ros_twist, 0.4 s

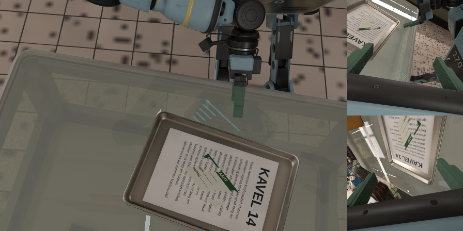R 457 -179 1026, 69 -4 -72, -71 14 -69, 110. L 487 102 1098, -22 -90 -38, -96 14 23, 110. Camera 942 -372 1949, -44 4 -90, 4 100 3

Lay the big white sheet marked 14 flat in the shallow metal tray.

finished: true
